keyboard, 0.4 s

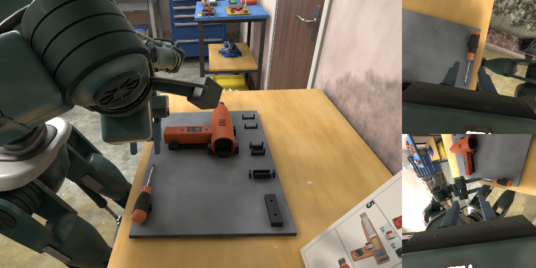R -94 184 335, -9 64 76, 7 77 -64, 46. L -142 373 482, -1 90 -43, -100 0 2, 44. Base. Camera 497, -2 57 82, 100 4 0

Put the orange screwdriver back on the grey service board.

L> r3 w2
